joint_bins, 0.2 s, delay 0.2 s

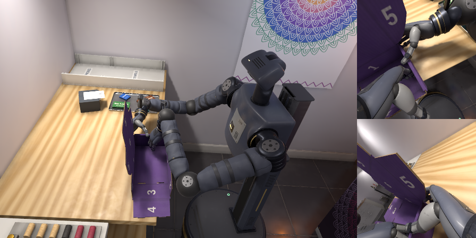R joints 29 32 -18 90 98 -64 33, 552 -109 923, -32 92 -22, 94 27 -21, 74, tips 16 3 125, 21 92 125, 4 92 125, -13 93 122, -28 94 107. L joints 69 8 -70 98 66 -94 81, 425 -103 902, -51 -19 -84, -86 14 49, 96, tips 15 12 123, 19 -98 126, 4 -106 125, -13 -107 121, -28 -104 102. Torso joints 628. Base. Camera 588 858 1834, -18 -76 -62, -98 15 9

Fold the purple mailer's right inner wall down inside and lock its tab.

128 128 128 128 128 128 128 161 128 127 128 128 128 128 128 128 128 128 128 128 128 128 128 128 128 128 128 128 128 128 255 128 128 128 129 129 128 128 128 128 128 128 128 128 128 128 128 128 128 128
